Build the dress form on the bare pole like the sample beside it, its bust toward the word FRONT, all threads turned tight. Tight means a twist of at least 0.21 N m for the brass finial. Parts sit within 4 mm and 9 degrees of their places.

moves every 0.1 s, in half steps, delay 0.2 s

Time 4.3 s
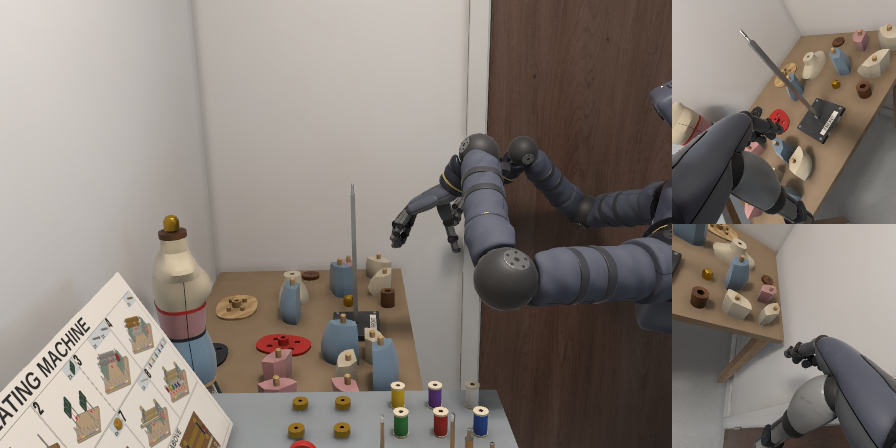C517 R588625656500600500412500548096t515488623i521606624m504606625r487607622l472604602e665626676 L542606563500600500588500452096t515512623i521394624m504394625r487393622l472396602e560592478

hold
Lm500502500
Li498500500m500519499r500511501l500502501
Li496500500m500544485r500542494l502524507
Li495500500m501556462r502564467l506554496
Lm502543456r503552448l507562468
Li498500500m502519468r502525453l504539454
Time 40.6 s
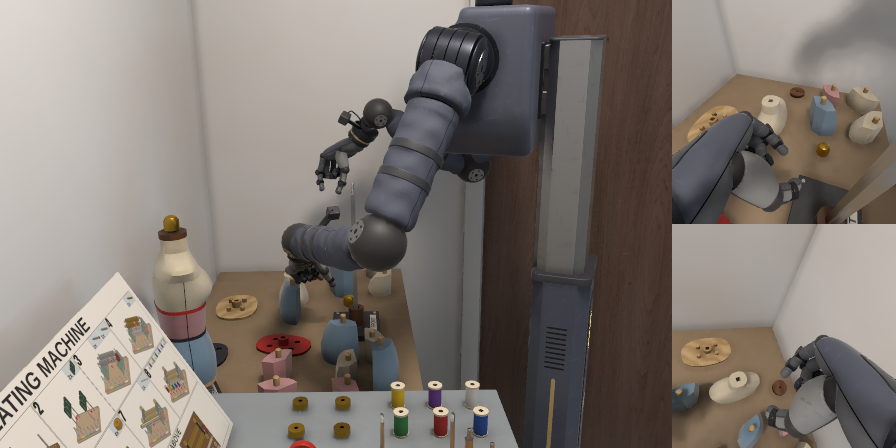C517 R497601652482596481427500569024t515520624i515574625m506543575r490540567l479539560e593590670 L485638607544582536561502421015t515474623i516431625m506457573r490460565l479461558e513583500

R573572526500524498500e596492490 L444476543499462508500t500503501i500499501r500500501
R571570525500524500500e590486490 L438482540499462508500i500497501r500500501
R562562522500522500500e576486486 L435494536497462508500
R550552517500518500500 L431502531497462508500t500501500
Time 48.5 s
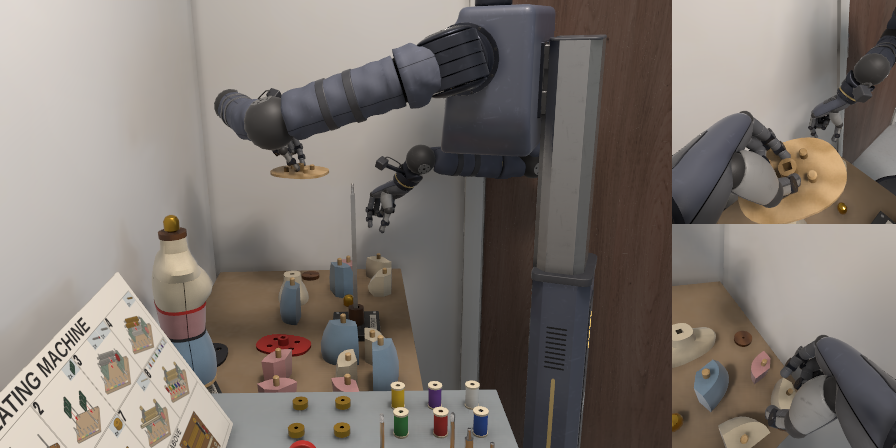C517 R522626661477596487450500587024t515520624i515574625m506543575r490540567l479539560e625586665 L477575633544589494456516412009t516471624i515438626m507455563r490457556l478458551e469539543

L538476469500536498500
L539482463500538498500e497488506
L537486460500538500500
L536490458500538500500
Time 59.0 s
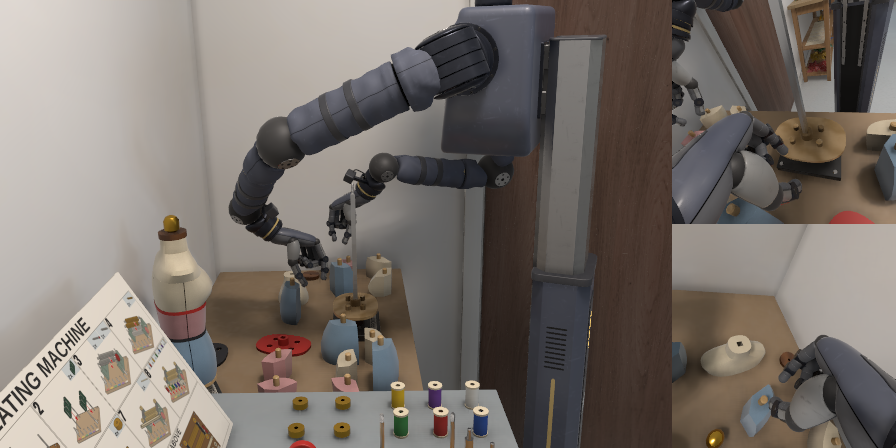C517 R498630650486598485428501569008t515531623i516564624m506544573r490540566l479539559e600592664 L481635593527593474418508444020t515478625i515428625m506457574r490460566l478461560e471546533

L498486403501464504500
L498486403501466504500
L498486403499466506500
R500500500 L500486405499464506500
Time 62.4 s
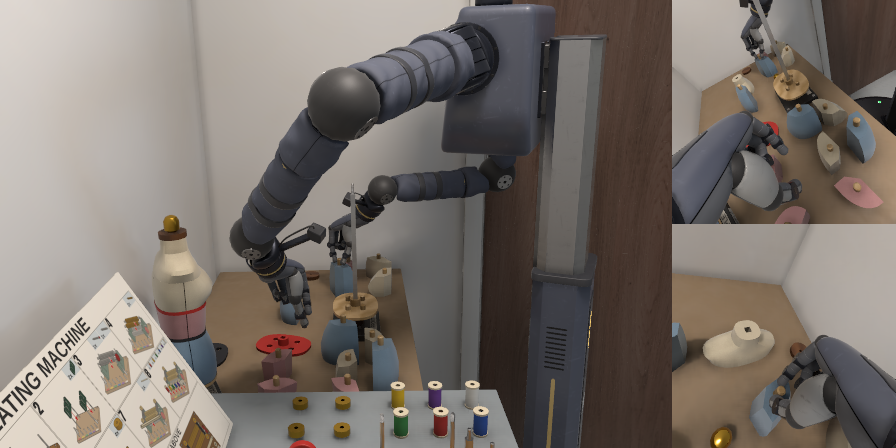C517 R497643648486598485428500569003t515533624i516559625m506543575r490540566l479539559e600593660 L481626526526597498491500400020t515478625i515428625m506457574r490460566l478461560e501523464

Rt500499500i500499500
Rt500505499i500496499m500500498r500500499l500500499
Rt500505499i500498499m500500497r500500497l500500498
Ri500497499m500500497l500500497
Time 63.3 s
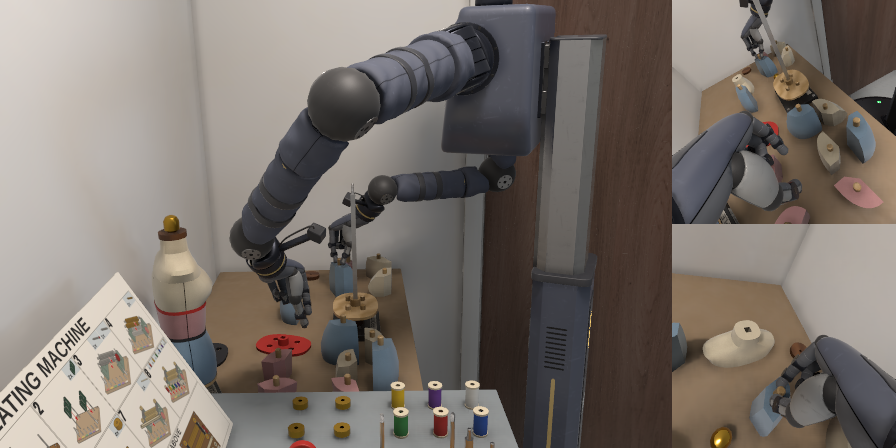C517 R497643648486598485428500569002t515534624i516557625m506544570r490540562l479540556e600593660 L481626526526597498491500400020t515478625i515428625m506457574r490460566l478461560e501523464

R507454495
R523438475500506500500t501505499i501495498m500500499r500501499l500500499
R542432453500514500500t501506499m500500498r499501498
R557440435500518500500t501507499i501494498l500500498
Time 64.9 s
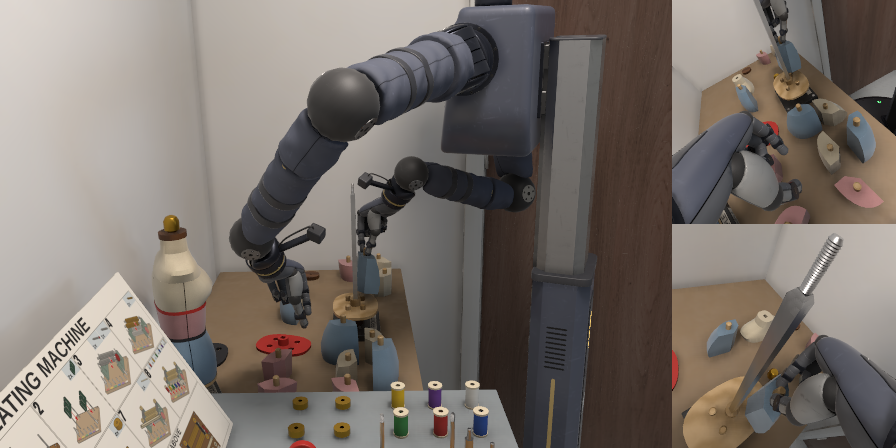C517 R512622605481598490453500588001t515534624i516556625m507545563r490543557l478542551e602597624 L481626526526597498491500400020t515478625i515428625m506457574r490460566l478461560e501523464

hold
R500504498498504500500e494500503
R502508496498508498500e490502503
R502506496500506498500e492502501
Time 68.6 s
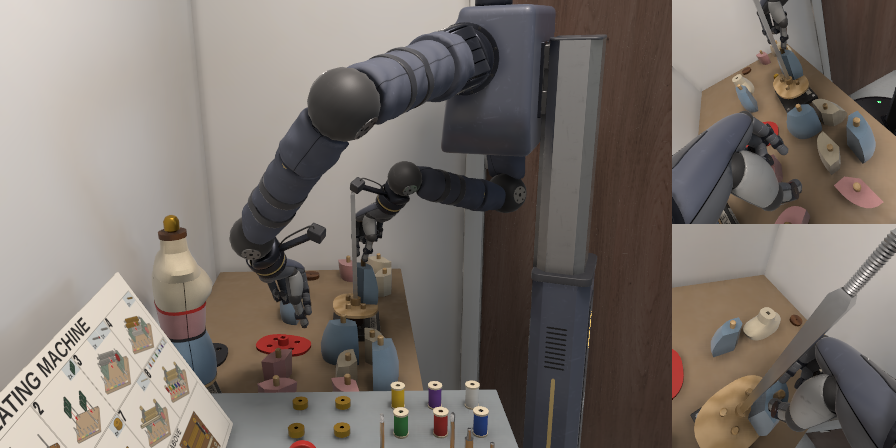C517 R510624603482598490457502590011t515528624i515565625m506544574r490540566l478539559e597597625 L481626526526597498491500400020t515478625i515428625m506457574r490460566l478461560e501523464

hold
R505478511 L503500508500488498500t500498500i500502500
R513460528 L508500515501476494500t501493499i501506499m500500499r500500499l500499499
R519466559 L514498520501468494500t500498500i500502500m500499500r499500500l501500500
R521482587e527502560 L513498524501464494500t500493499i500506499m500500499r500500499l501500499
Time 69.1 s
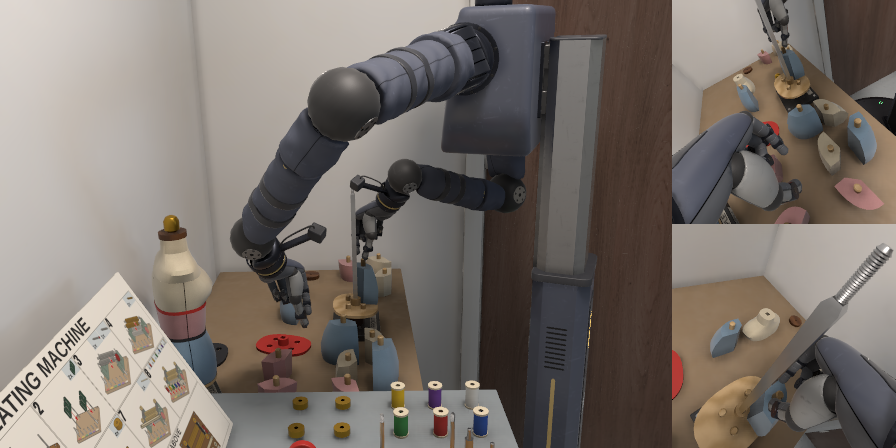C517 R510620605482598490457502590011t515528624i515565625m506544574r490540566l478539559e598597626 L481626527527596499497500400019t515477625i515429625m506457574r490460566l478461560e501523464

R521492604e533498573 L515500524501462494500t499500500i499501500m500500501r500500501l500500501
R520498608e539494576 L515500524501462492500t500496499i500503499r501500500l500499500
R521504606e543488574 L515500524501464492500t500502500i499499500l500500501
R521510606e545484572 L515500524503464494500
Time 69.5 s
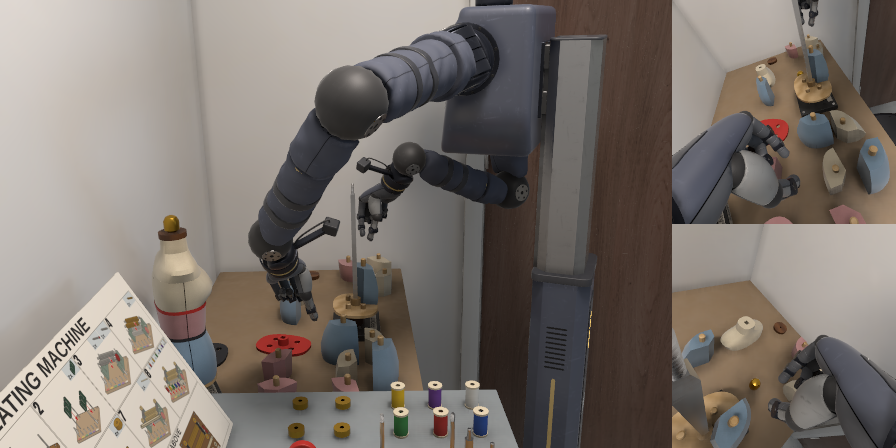C517 R515617624482598489457502590011t515528624i515565625m506544574r490540566l478539559e605597641 L484626533531595508524500403011t515472624i515434625m506457574r490460566l479461559e504522462

R521518602e548478569 L515500522503462494500r499500500
R520522593e544474564 L515500522503464494500
R515520571 L512498520502470496500
R510518546 L508500515502476496500
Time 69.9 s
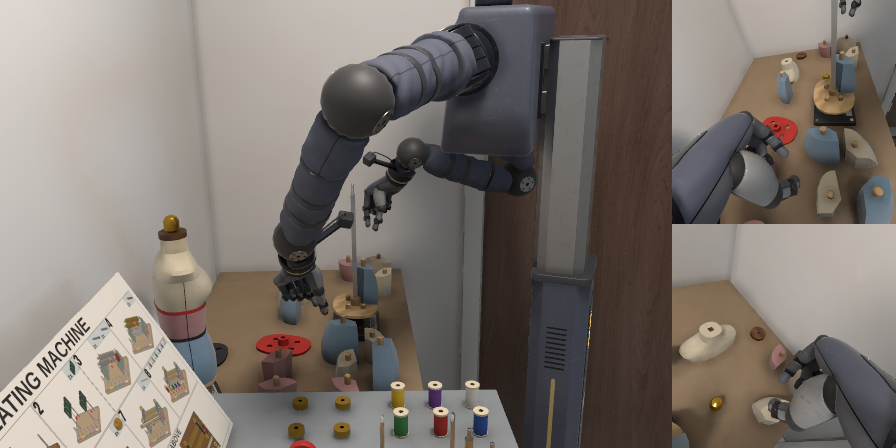C517 R519620647482598489457502590011t515528624i515565625m506544574r490540566l478539559e615592656 L488626538532593518550500413013t515473624i515433625m506457574r490460566l479461560e505522461

R506516533 L506500513504480497500
R505512527 L509500511504482497500
R504508517 L507500509502486498500
R503506510e503498504 L505500507502490500500e515510494
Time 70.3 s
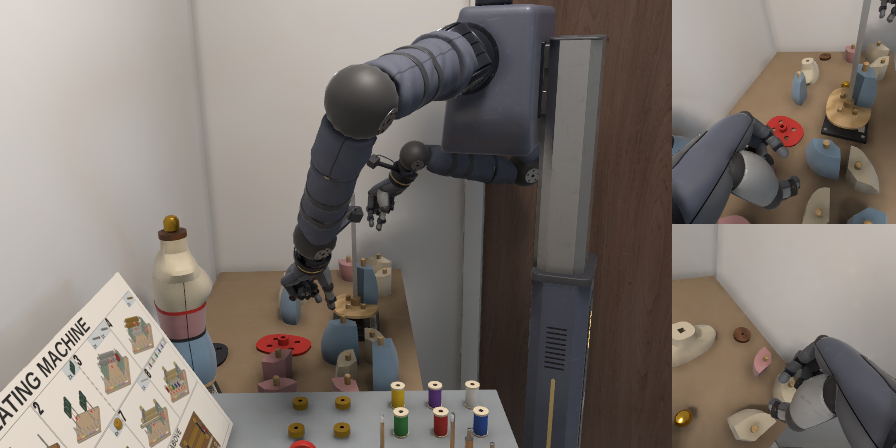C517 R522623657482598489457502590011t515528624i515565625m506544574r490540566l478539559e619589661 L490626542531591526565500424013t515473624i515433625m506457574r490460566l479461560e507523460

R501504508e503498506 L505500507502490500500
R501504506 L505500505502490498500
R501504506 L503500506502490498500
R501504506 L503500506502490500500
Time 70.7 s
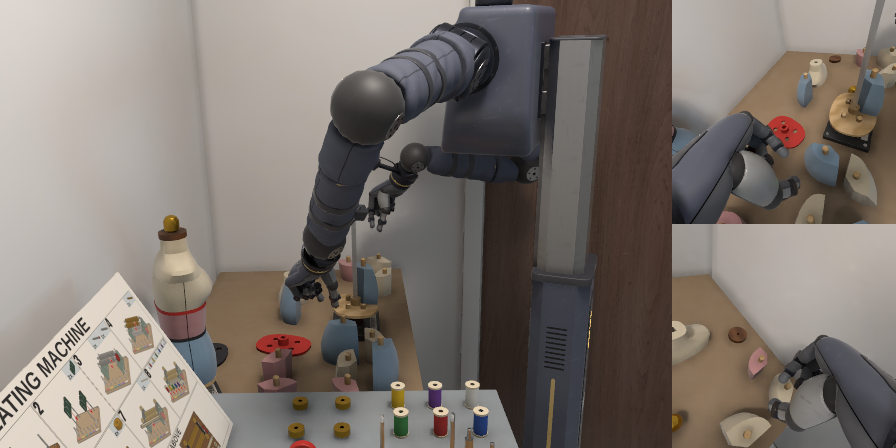C517 R522625660482598490457502590011t515528624i515565625m506544574r490540566l478539559e620589662 L491626543530591529571500429013t515473624i515433625m506457574r490460566l479461560e509525459

R501504506 L505500507502490500500
R501504504 L507500509502484498500
L510500515504474497500
L515500522506466497500
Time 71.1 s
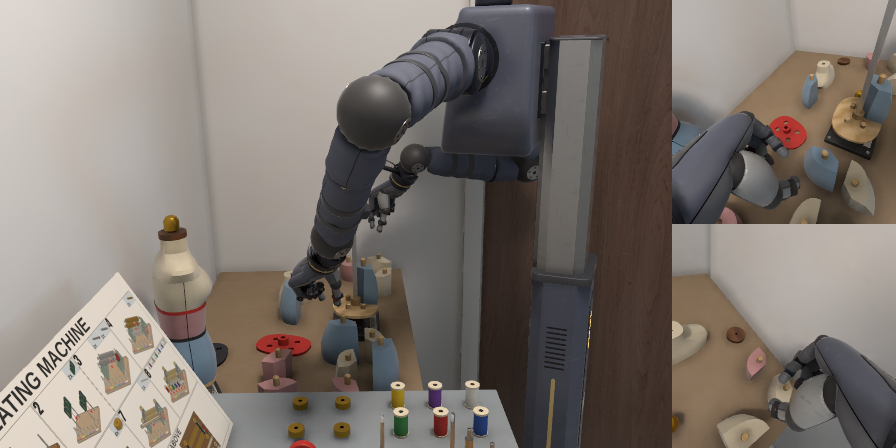C517 R522626661482598490457502590011t515528624i515565625m506544574r490540566l478539559e620588663 L492626545528590533576500435013t515473624i515433625m506457574r490460566l479461560e511526459

L517502524506462497500
L517502524506462497500
L517506522506462497500
L515510522506464499500e530554502
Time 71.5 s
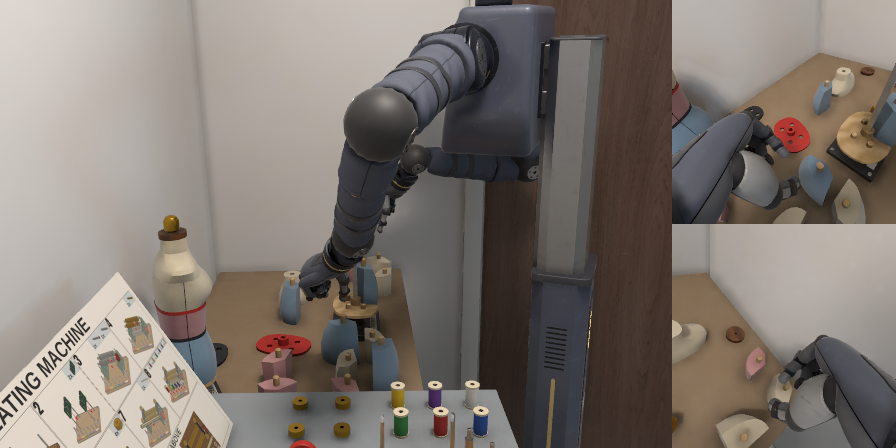C517 R522626661482598490457502590011t515528624i515565625m506544574r490540566l478539559e620588663 L494626550520588543590500457013t515473624i515433625m506457574r490460566l479461560e513532459

L513514522506464499500
L512518518506464499500
L506518515506468499500
R500500502 L505516509504478499500
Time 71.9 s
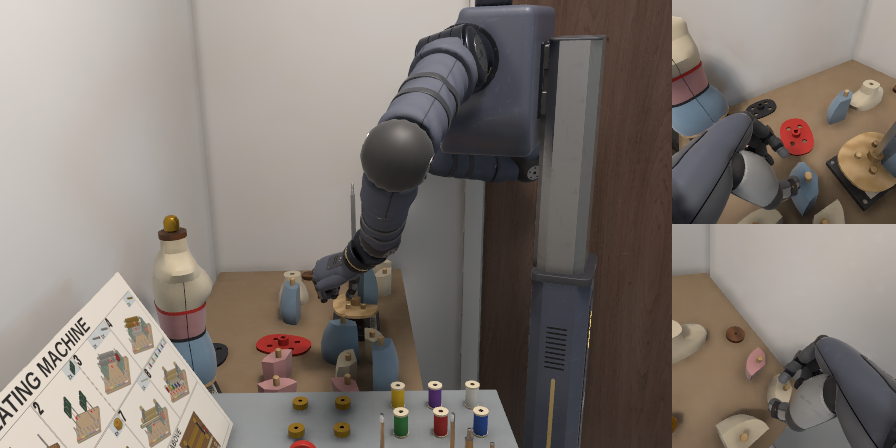C517 R522626661482598490457502590011t515528624i515565625m506544574r490540566l478539559e620588663 L497628555508585552599500484013t515473624i515433625m506457574r490460566l479461560e520545460

L501508504502490500500
hold
hold
L501520506
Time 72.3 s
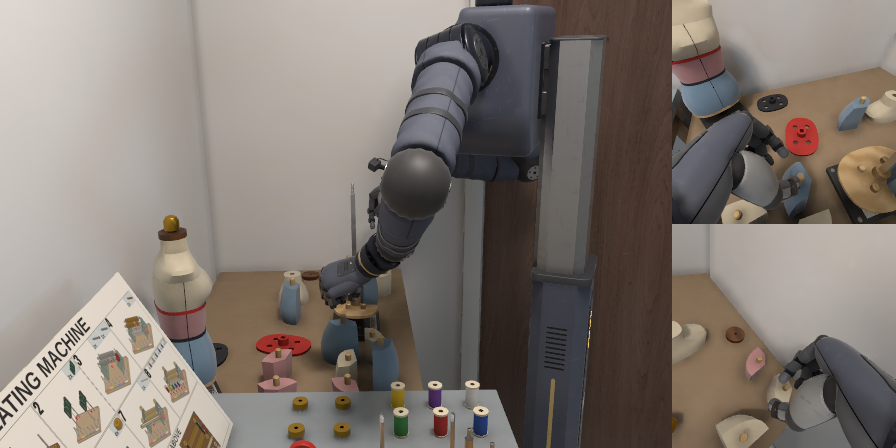C517 R522626661482598490457502590011t515528624i515565625m506544574r490540566l478539559e620588663 L497631557501584555600500498013t515473624i515433625m506457574r490460566l479461560e524550461

L500540514t500498500i500502500
L500548518t501497500i501502500l500500499
L500546516t500499500i500502500
L502538512t500498500i500502500
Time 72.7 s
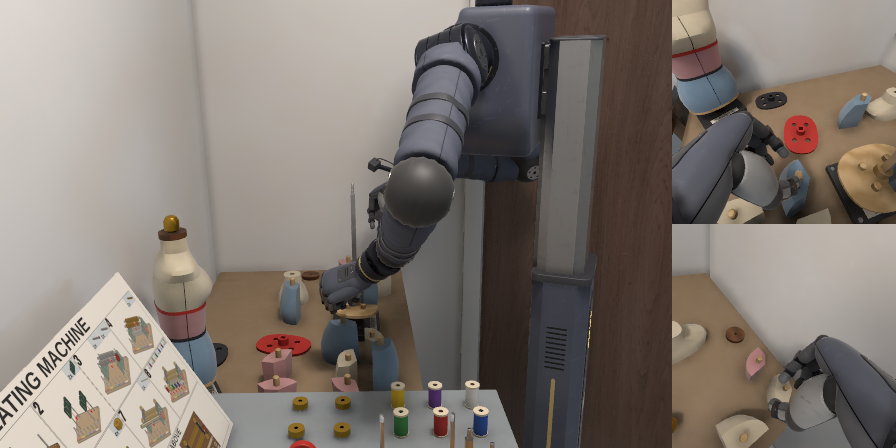C517 R522626661482598490457502590011t515528624i515565625m506544574r490540566l478539559e620588663 L497636559501584555600500498012t515473624i515433625m506457574r490460566l479461560e526557464

L501524508t500494499i500506499m500500497r500500498l501500498
L499510504t500499500i500501500m500499500r501500500l501500500
L500502502t500502501i500499501m500500501
Lr500500501
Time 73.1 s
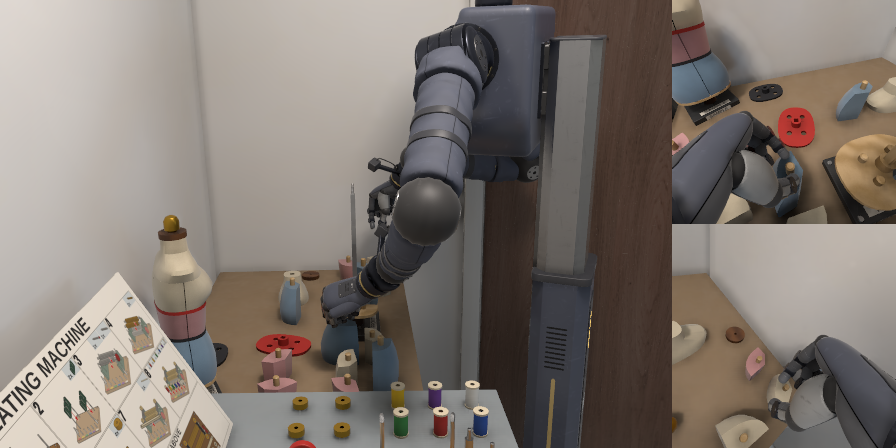C517 R522626661482598490457502590011t515528624i515565625m506544574r490540566l478539559e620588663 L498643561501584555600500498006t515469624i515437625m506457573r490460565l479461558e528562466

L500500500t500498500i500502500m500500501l500500501
Lt500494500i500506500
hold
Lt500495500i501505500
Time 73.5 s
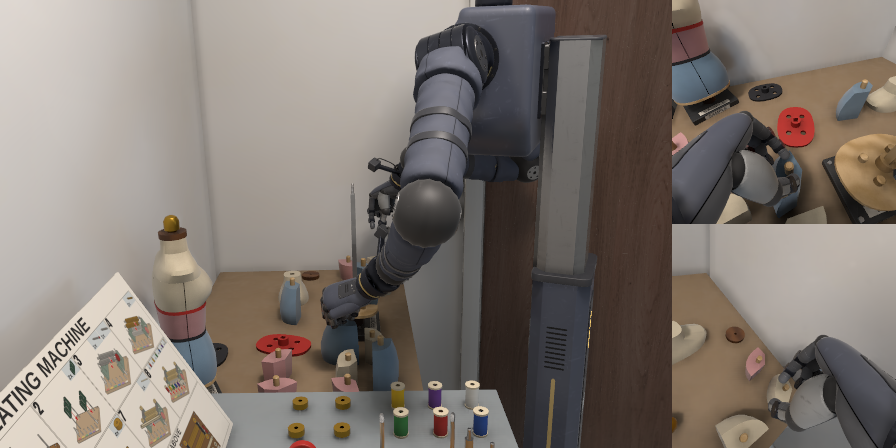C517 R522626661482598490457502590011t515528624i515565625m506544574r490540566l478539559e620588663 L498644561501584555600500498006t515469624i515437625m506457574r490460566l479461560e528562466

Lt500501500i501506500
Li501506500
Lt500496499i500504499
Lt501489497i501506497m500500497r500500498l500500498
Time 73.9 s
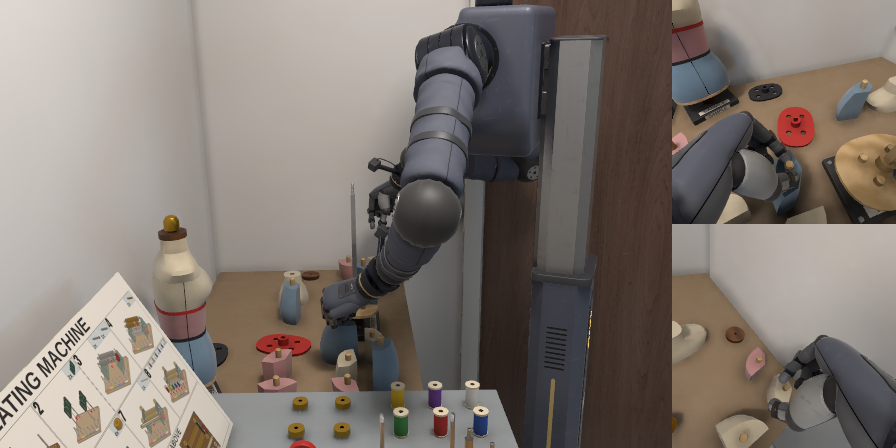C517 R522626661482598490457502590011t515528624i515565625m506544574r490540566l478539559e620588663 L498643561501584555600500498003t515467625i516443626m506457574r490460566l479461560e528562466

Lt501487497r500500497l501500497
Li501508497m500500497
Li501509497m500500497r500500497l501499497
Lm500500497r500500497
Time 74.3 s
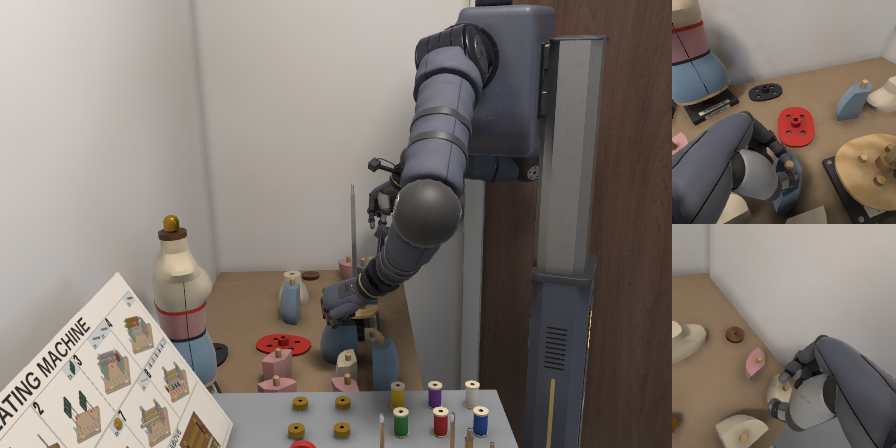C517 R522626661482598490457502590011t515528624i515565625m506544574r490540566l478539559e620588663 L498644561501584555600500498000t516464624i516442626m506456572r490460563l479461557e528562466

Lm500500497l500500498
L500496500m500500497r500500497l500500498
L498476502
L495456505500502500500m500500497r500499497l500499498
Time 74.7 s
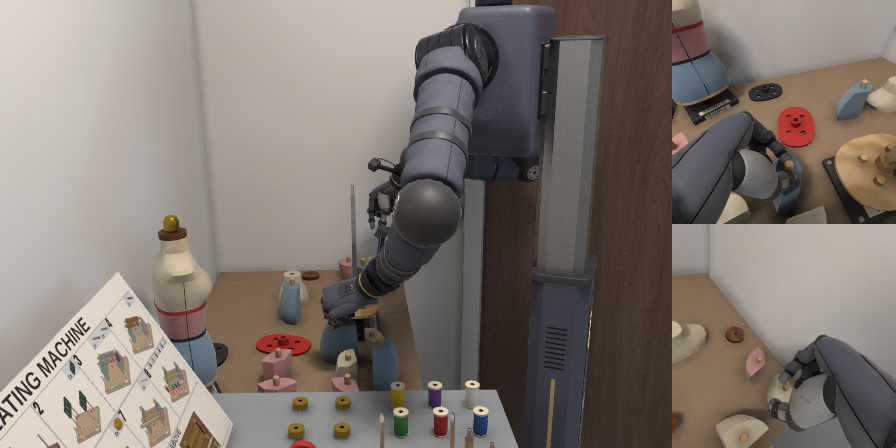C517 R522626661482598490457502590011t515528624i515565625m506544574r490540566l478539559e620588663 L498643561501584555600500498000t515464624i516442626m507456568r490460560l479461555e528562466

L493456511500510500500
L490466517500520500500m500500497r500499498l500499498
L485474522500528500500
L481480526500534500500
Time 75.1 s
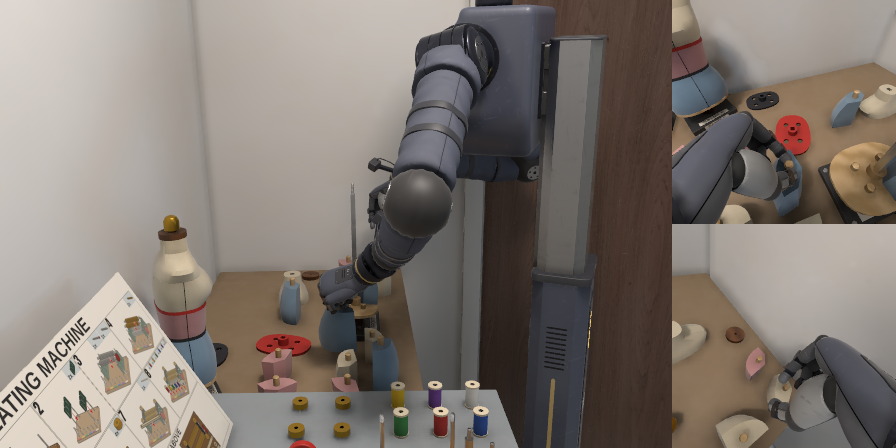C517 R522626661482598490457502590011t515528624i515565625m506544574r490540566l478539559e620588663 L496635564505584554599500490000t515464624i516442626m507456565r490459558l479459552e523556465

L478482529500536500500m500499498r499499499l500499499
L480486530500536500500
L482490528500532500500e447480517
L485492524500528500500r500498499e436472524
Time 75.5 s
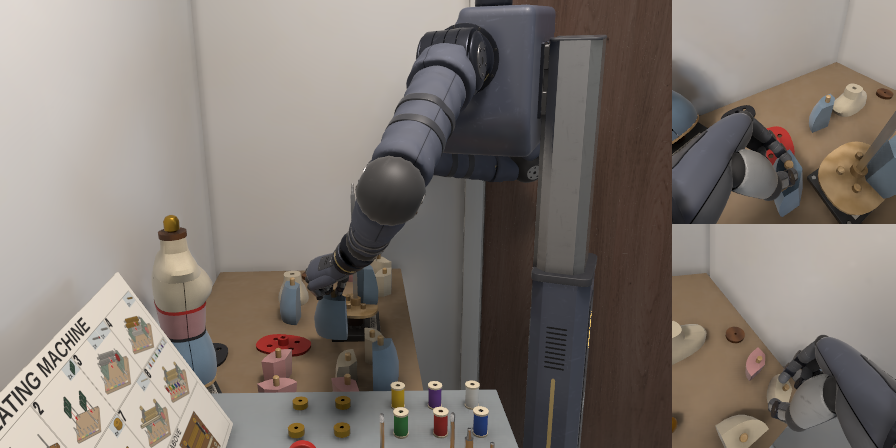C517 R522626661482598490457502590011t515528624i515565625m506544574r490540566l478539559e620588663 L492631570519584551593500464000t515464624i516442626m507455563r490458556l478458551e513552466

L485494522500526500500e432468527
L485494522500524500500e432464529
L485492522500524500500e433464536
L485490524500528500500e436462540
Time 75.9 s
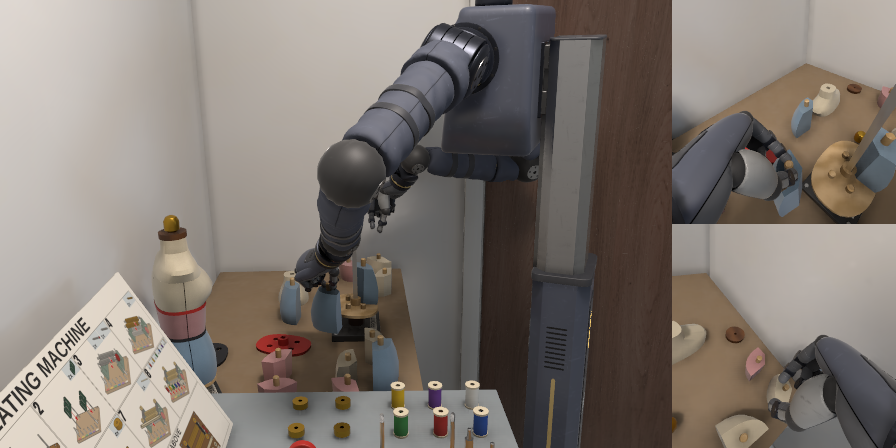C517 R522626661482598490457502590011t515528624i515565625m506544574r490540566l478539559e620588663 L490630575529584546584500446001t515464624i516442626m507455563r490457556l478458551e499546473

L484490530500532500500e435462548
L485490534500536500500e434462556
L485490536500536500500e440464561
L487488537500536500500
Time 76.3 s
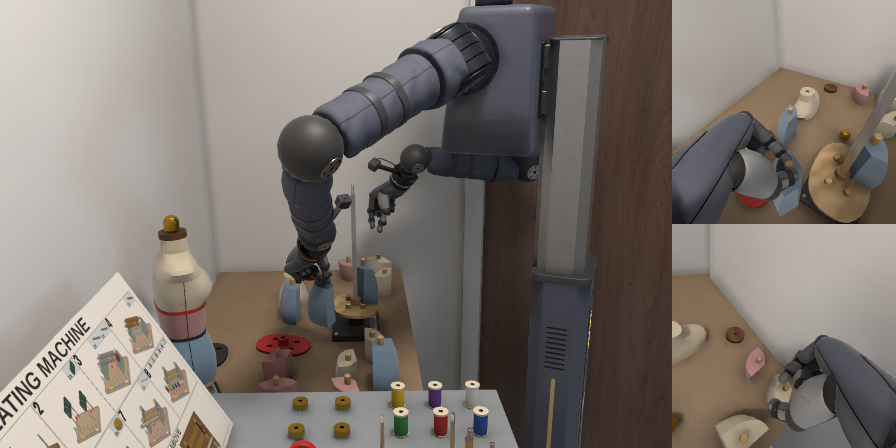C517 R522626661482598490457502590011t515528624i515565625m506544574r490540566l478539559e620588663 L487628581539584538569500428000t515464624i516442626m507455563r490457556l478458551e485538483

L493488537500538500500
L497488538500538500500
L499488540500536500500e471494553
L501488540500536500500e480506546
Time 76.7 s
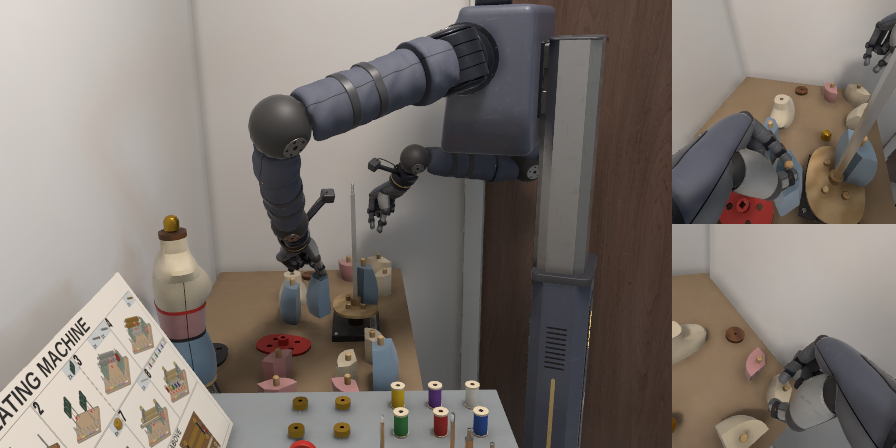C517 R522626661482598490457502590011t515528624i515565625m506544574r490540566l478539559e620588663 L486626588548584526546500411000t515464624i516442626m507455563r490457556l478458551e475533496

L503488539500536500500e487514541
L507490537500536500500e491520539
L509490538500536500500e493524541
L511490538500536500500
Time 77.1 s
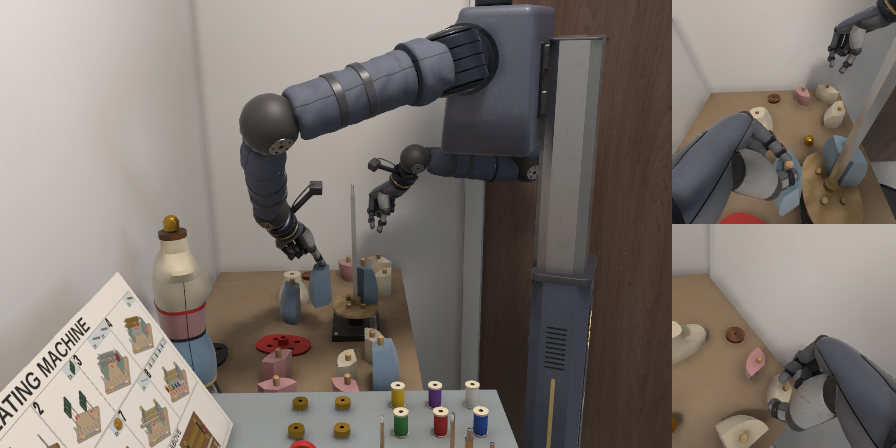C517 R522626661482598490457502590011t515528624i515565625m506544574r490540566l478539559e620588663 L486624596554584511520500402000t515464624i516442626m507455563r490457556l478458551e472536505

L513490536500536500500
L515492536500536500500
L516492532500532500500
L521494525500526500500
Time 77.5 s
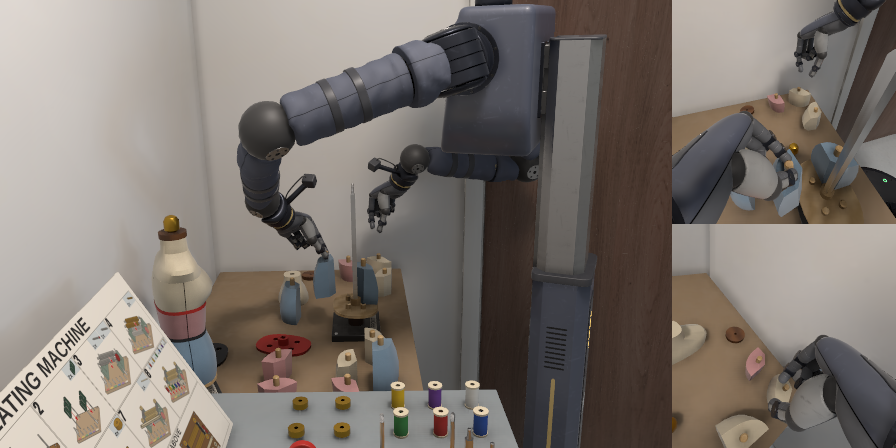C517 R522626661482598490457502590011t515528624i515565625m506544574r490540566l478539559e620588663 L489622604555584496492500400000t515464624i516442626m507455563r490457556l478458551e470539517

L534500517500516502500
L541504507
L535506494502502500500
L524506487e501502490
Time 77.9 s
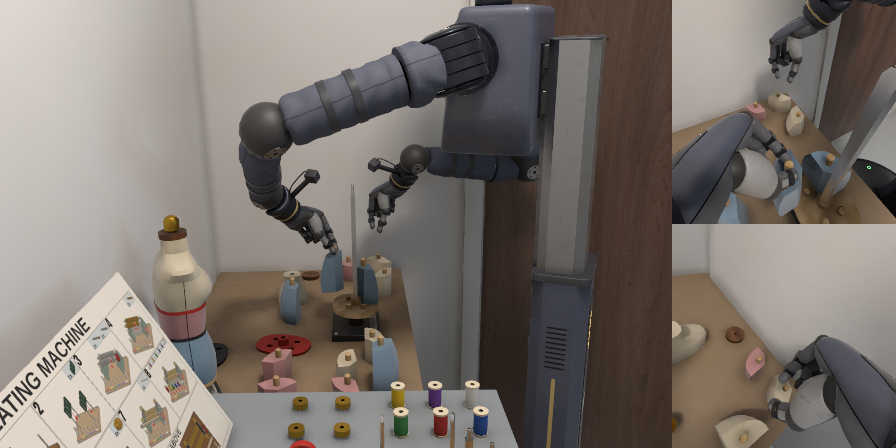C517 R522626661482598490457502590011t515528624i515565625m506544574r490540566l478539559e620588663 L496622607553584488479499402000t515464624i516442626m507455563r490457556l478458551e469540524

L511504489e499496496
L502500496e498496500
hold
hold
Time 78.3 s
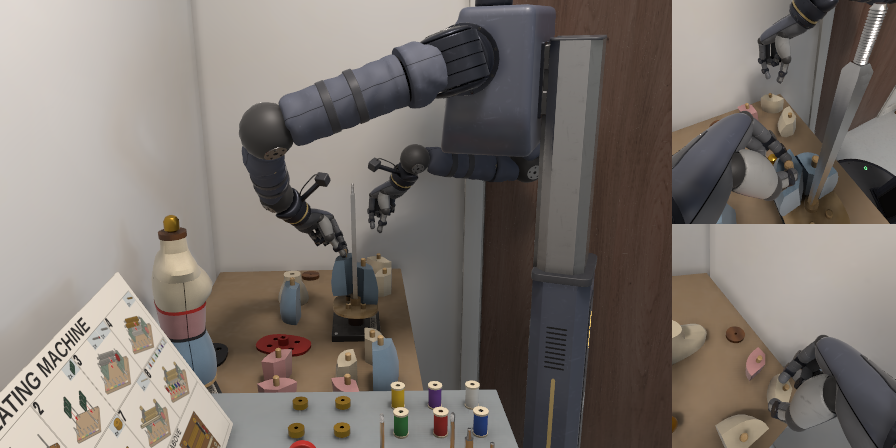C517 R522626661482598490457502590011t515528624i515565625m506544574r490540566l478539559e620588663 L499623606553584489479500402000t515464624i516442626m507455563r490457556l478458551e469540523

L500502498
L503504494
L503506492
L503506494
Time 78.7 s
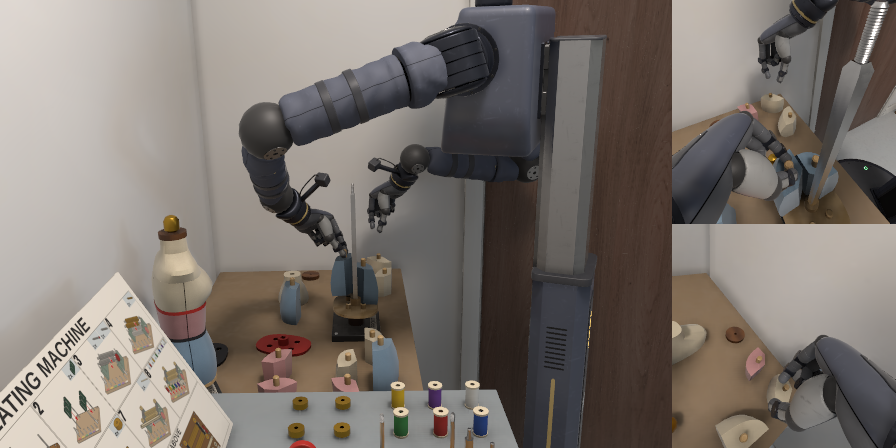C517 R522626661482598490457502590011t515528624i515565625m506544574r490540566l478539559e620588663 L499623605553584489479500402000t515464624i516442626m507455563r490457556l478458551e469540522

L502502498500502500500
L500500500
hold
hold
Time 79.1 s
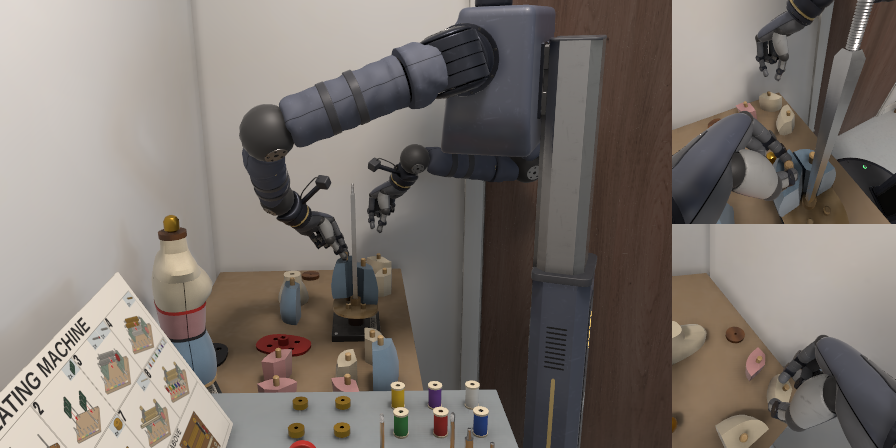C517 R522626661482598490457502590011t515528624i515565625m506544574r490540566l478539559e620588663 L500624604553584488478500402000t515464624i516442626m507455563r490457556l478458551e469541522

L500500498
L500502498502500498500
L500506498
L500510498
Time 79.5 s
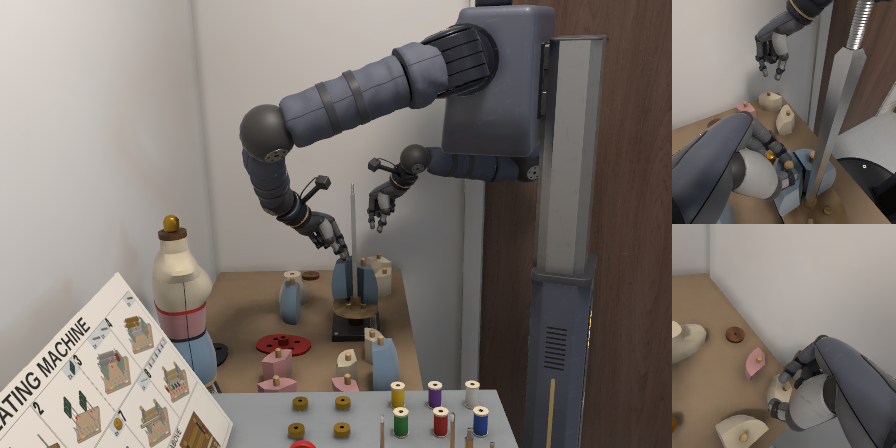C517 R522626661482598490457502590011t515528624i515565625m506544574r490540566l478539559e620588663 L500624604553584489478501402000t515464624i516442626m507455563r490457556l478458551e470541521

L500510500
L502510500
L506510501
L510510501
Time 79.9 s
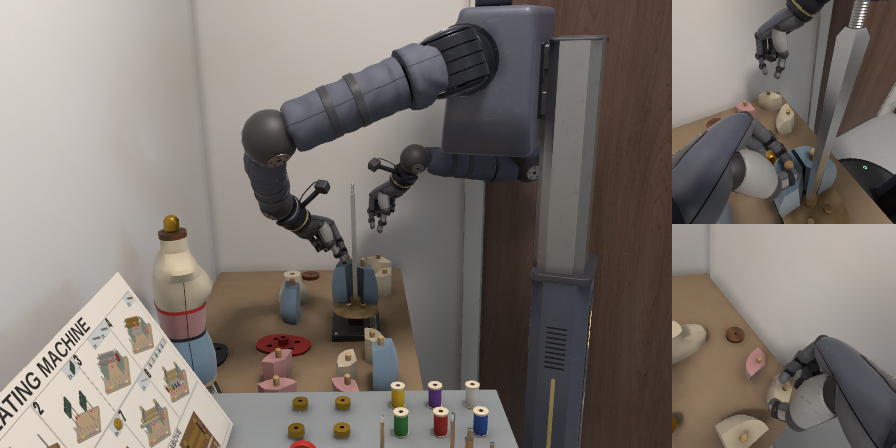C517 R522626661482598490457502590011t515528624i515565625m506544574r490540566l478539559e620588663 L500626604554584489478501402000t515464624i516442626m507455563r490457556l478458551e470543522

L508506499
L504502499
hold
L500500500
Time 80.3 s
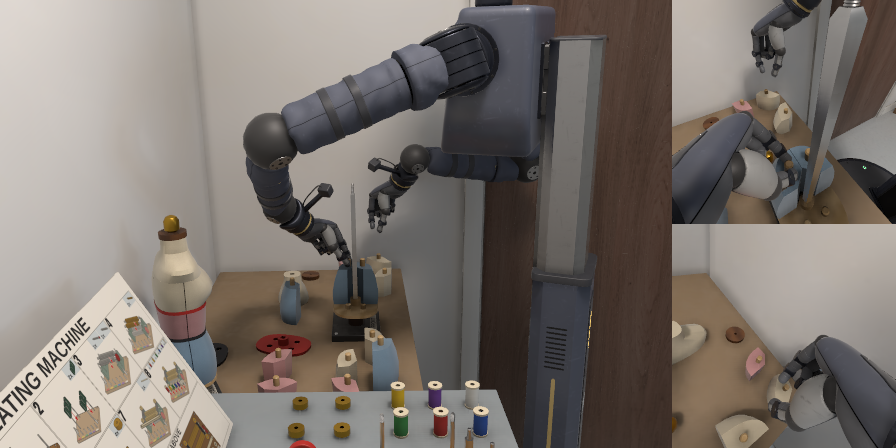C517 R522626661482598490457502590011t515528624i515565625m506544574r490540566l478539559e620588663 L501628604554584489478501402000t515464624i516442626m507455563r490457556l478458551e470544522

Lt500494498i501507498
Lt500498499i500503499
Lt500501500i500499500
Lt500502500i500498500
Lt500503500i499497500
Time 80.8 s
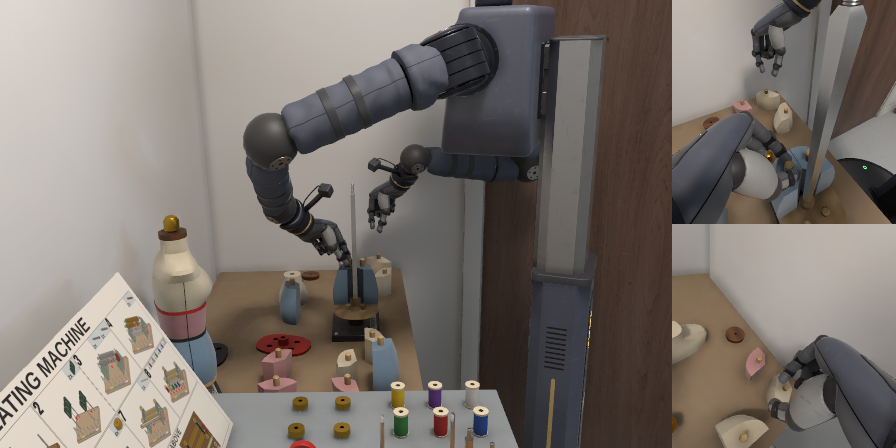C517 R522626661482598490457502590011t515528624i515565625m506544574r490540566l478539559e620588663 L501628604554584489478501402002t515465624i516441626m507455563r490457556l478458551e471544522

Lt500504500i499496500
Lt500505500i499495500m500501505r500502504l500502504
Lm500501504l500501503
Lm500501508r500502507l501502506
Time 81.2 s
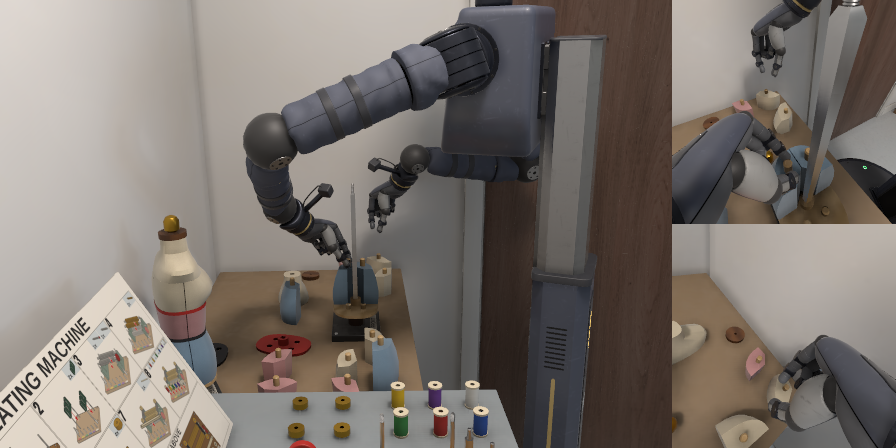C517 R522626661482598490457502590011t515528624i515565625m506544574r490540566l478539559e620588663 L501628604554584489478501402008t515469624i515437626m507455563r490457556l478459551e471544522

Lm500500505r500500504
L500498500r500500504l500500503
L500494500m499500502r500500502l500500502
L500488500m499500502r500500502l500500502
